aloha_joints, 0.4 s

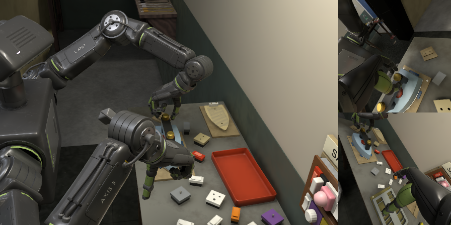R joints 130 75 -91 116 110 -82 12, 377 -274 213, 0 1 -100, 82 57 0, 96, tips 15 -12 123, 23 106 124, 6 106 125, -10 40 66, -21 39 60. L joints 126 7 -129 71 145 -113 -167, 437 116 127, 0 -1 -100, 85 -53 0, 35, tips 15 -22 124, 24 -72 125, 6 -72 125, -10 -40 66, -21 -39 60. Torso joints 239. Base. Camera 271 -856 782, 15 82 -55, 99 -16 3
[2.207, 0.124, -2.256, 1.232, 2.532, -1.966, -2.910, 0.36, 0.015, -0.022, 0.124, 0.024, -0.072, 0.125, 0.006, -0.072, 0.125, -0.010, -0.040, 0.066, -0.021, -0.039, 0.060, 2.263, 1.316, -1.581, 2.028, 1.926, -1.435, 0.205, 1.00, 0.015, -0.012, 0.123, 0.023, 0.106, 0.124, 0.006, 0.106, 0.125, -0.010, 0.040, 0.066, -0.021, 0.039, 0.060, 0.239, 0.000, 0.000, 0.000]

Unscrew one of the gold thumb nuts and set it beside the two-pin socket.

[2.168, 0.150, -2.194, 1.219, 2.506, -1.993, -2.840, 0.24, 0.015, -0.028, 0.124, 0.024, -0.065, 0.125, 0.006, -0.065, 0.125, -0.010, -0.040, 0.066, -0.021, -0.039, 0.059, 2.263, 1.317, -1.581, 2.028, 1.925, -1.434, 0.205, 1.00, 0.015, -0.012, 0.123, 0.023, 0.106, 0.124, 0.005, 0.106, 0.125, -0.010, 0.040, 0.067, -0.021, 0.039, 0.060, 0.240, 0.000, 0.000, 0.000]
